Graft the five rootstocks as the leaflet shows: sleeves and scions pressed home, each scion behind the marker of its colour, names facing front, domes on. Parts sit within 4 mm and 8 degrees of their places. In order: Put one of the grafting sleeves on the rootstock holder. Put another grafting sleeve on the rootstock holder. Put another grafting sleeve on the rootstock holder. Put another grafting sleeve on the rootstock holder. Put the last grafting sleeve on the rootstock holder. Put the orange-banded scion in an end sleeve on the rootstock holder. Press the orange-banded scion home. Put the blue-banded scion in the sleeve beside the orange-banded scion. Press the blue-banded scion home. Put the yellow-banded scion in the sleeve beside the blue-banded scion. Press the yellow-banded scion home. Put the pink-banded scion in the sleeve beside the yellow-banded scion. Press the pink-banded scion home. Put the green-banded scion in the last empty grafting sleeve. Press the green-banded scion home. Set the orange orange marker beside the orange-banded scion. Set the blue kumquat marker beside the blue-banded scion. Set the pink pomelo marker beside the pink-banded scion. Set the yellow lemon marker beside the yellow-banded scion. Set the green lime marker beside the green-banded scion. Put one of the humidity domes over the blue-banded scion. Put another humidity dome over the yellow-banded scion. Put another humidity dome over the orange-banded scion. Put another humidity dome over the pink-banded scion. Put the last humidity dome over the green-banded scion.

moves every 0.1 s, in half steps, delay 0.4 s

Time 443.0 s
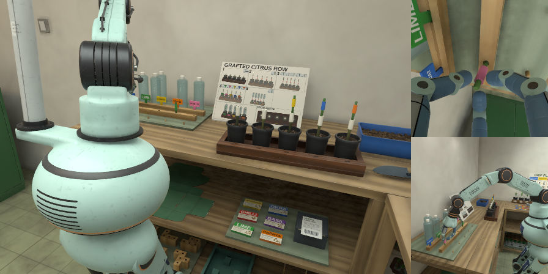C522 R404595609492595530426514435016t500483645i513508644m486508644e428494517

hold
Rt500505500i495497500m505497500
hold
Rt500505500
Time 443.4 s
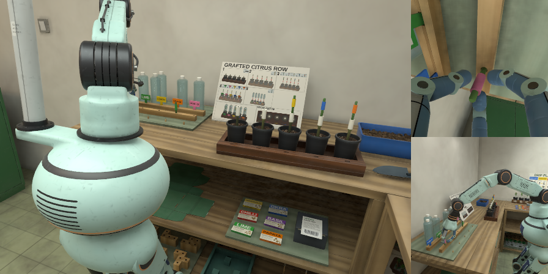C522 R404598609492595530426515435023t500480646i517510647m483510647e428495518

Rt500505500i495497500m505497500
Rt500505500i495497500m505497500
Rt500503500i495497500m505497500
Rt500503498i495497497m505497497
Rt500506496i492495494m509495494
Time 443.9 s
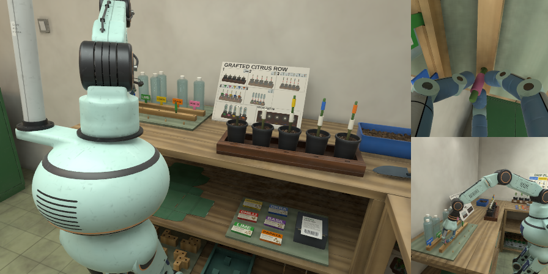C522 R404598609492595530426515435013t500485647i513507647m488507647e428495518

Rt500509495i488493492m512493492
Ri489494493m511494493
R500496500
R500492500
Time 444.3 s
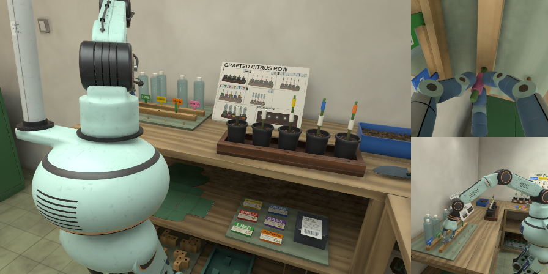C522 R404598609492595530426515435009t500487647i511506648m489506648e428495518

R500486500
R500482500
R500476500
R500472500
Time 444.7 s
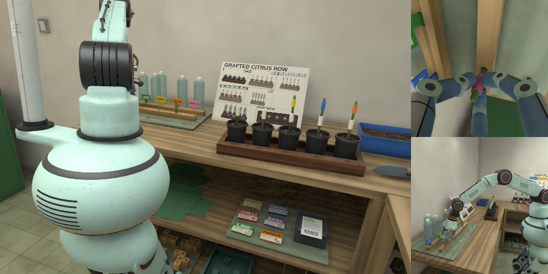C522 R404598609492595530426515435008t500487646i510506647m490506647e428494518

R500472500
R500476500
R500484500
hold
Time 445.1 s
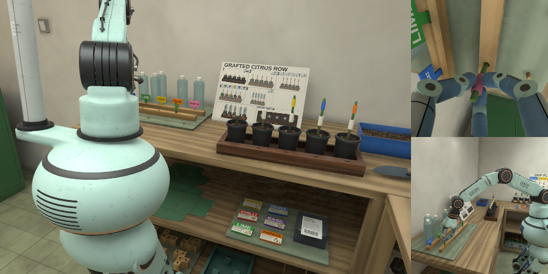C522 R404593609492595530426515435008t500487646i510506647m490506647e428491516

hold
hold
R503484497
R508466494498504499500
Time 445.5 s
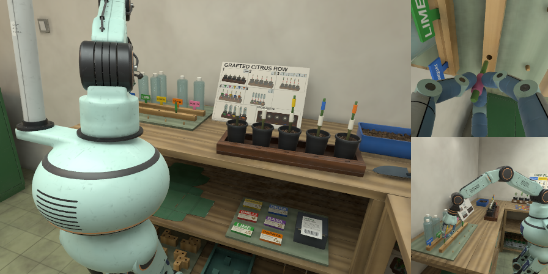C522 R404589609492595530426515435008t500487646i510506647m490506646e428489516

R526452483498506499500
R542446470497508500500
R559440459497510500500m509493494
R572444451497512500500
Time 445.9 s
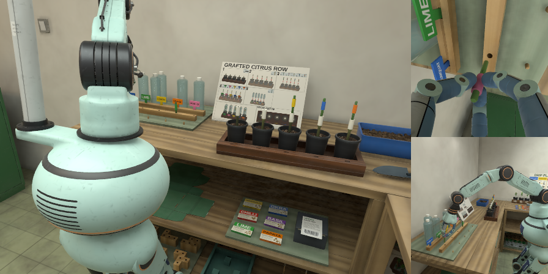C522 R405585609493595530425515436008t500487646i510506647m490506646e429487515

R580448445496516502500
R584454443496518502500
R585460441494518500500
R589464440494518500500
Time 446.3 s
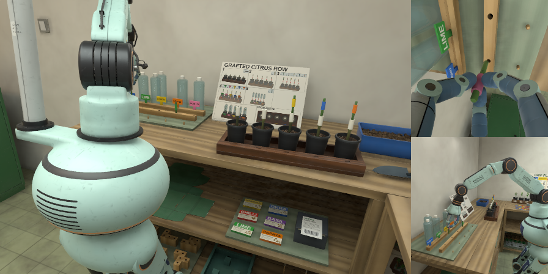C522 R417573600495595529420514441008t500487646i510506646m490505646e435472507

R589470440494520500500
R588474438494520500500
R588478438494522500500
R589482440496522499500
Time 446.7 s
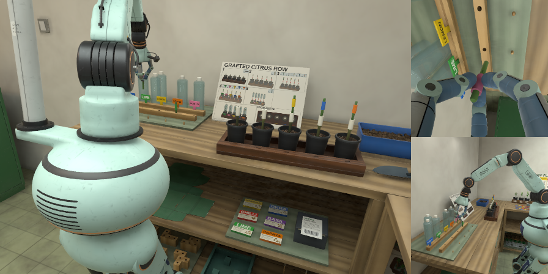C522 R436564588497596528413511452008t500487646i510506646m490505646e444459496

R590482438496522499500
R590482438496524499500i491494494m510494494
R590484438496524499500
R589484440496524499500
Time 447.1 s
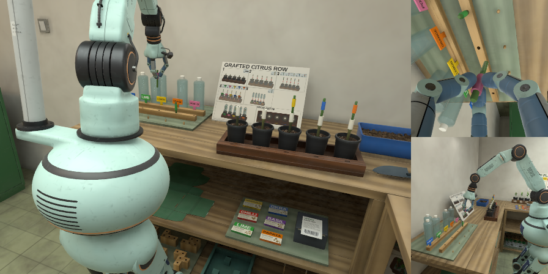C522 R455559574501597525406510466008t500487646i510506646m490505646e451451486

R589482440496524499500
R588480438496524499500
R589478437497524500500
R588476438498524499500
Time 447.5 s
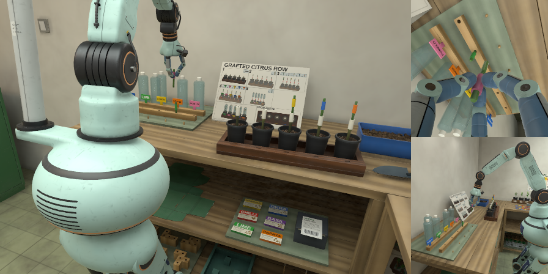C522 R475555561505597522402509483008t500487646i510506646m490505646e456446476

R589476440497524497500
R588476441497522497500
R588476438497522497500
R589476437497524497500
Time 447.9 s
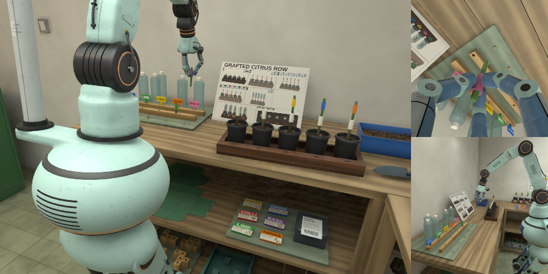C522 R495550547509598520400509501008t500487646i510506646m490505646e460442468

R588480438498522499500
R590484438500520497500
R590490438498520496500
R592496437498520496500
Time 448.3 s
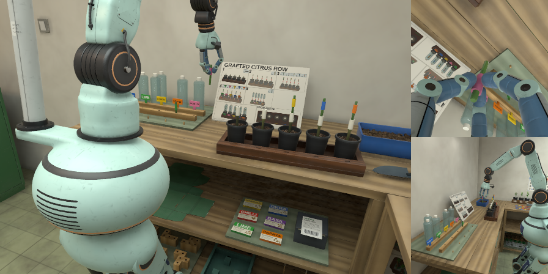C522 R514545534513598516402510518008t500487646i510506646m490505646e463440462

R590508438500518497500
R589518440500516497500
R584530443498514499500
R574540448500514497500
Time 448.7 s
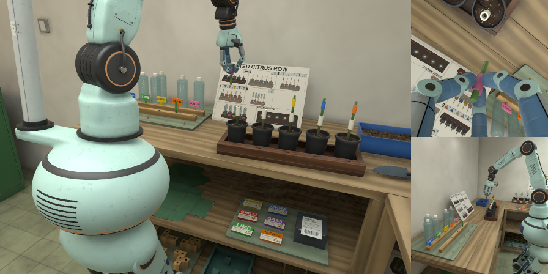C522 R534543520516598514406511533008t500487646i510506646m490505646e468441459

R559544459498512496500
R542546470500508497500
R523542483500504497500
R509530492498504499500t500509495i491494495m509493494
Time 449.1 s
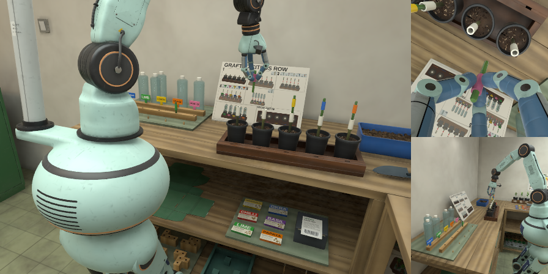C522 R552549508518597513411511543008t500487646i510506646m490505646e478444459

R503516497
hold
hold
hold
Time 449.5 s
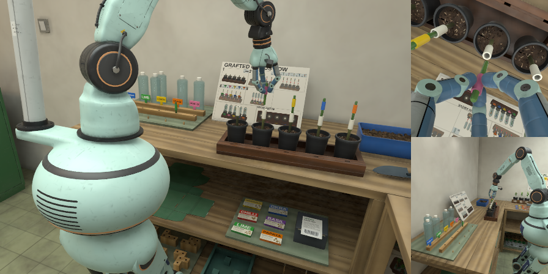C522 R558557503520597511413512547008t500487646i510506646m490505646e484447461

R499502502
R499508502
R499512502
R502512501
R502510501
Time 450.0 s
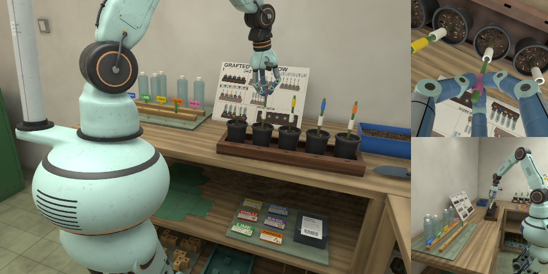C522 R558558503520597511413512548008t500488646i510506646m490505646e484447461

R500510500
R500512500
R500512500
R500512500
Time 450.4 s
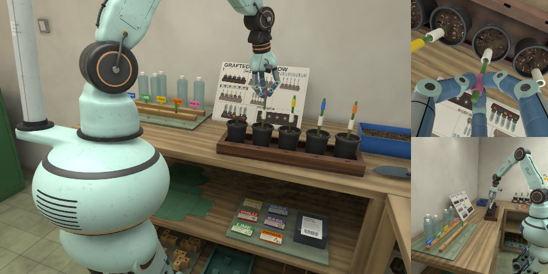C522 R558560503520597511413512548008t500488646i510506646m490505646e485448462

R500512500
R500510500
R500508500
hold
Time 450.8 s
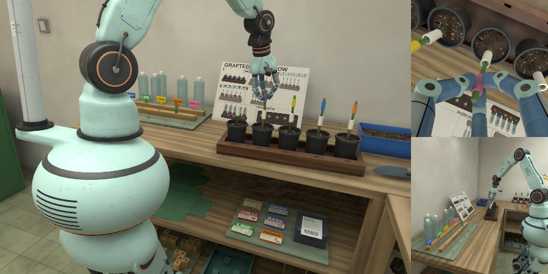C522 R558563503520597511413512548008t500488646i510506646m490505646e486449463

R500500500
hold
hold
hold
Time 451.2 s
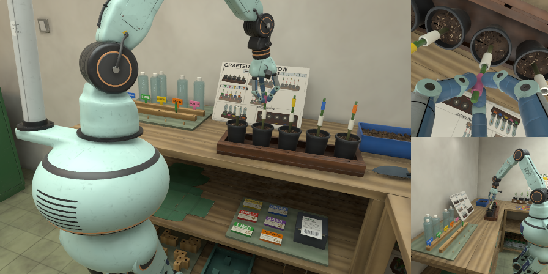C522 R558565503520597511413513548008t500488646i510506646m490505646e487450463

hold
hold
Ri492494495m509494495
Rt500504498i496497498m504497498
Rt500499500i501500500m499500500
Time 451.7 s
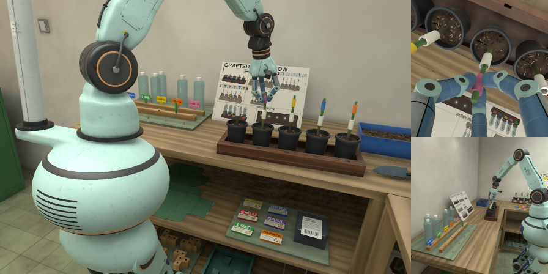C522 R558564503520597511413513548008t500487646i511506646m490506646e487450463

Rt500498500i502501500m498501500
Rt500496500i504502500m496502500
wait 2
Ri502502500m498502500
hold
R500494500t500499500
R500482500m499501500
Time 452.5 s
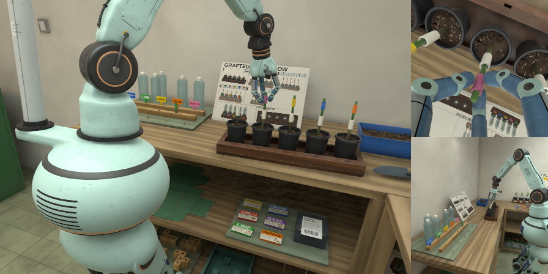C522 R558565503520597511413512548016t500483646i514507646m486507646e487450463

R500470497
R500462497i499500500m500499500
R501466496t500501500i498499499m503498499
R502472494t500505498i493496497m507496497
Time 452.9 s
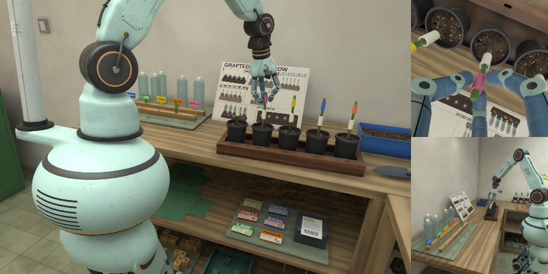C522 R558564503520597511413512548019t500482646i515509646m485509646e486449462

R501484496t500501500i498498499m502499499
Rt500504498i494496497m506497497
Rt500499501i501500501m499500501
R500500500t500503499i496498499m504498499
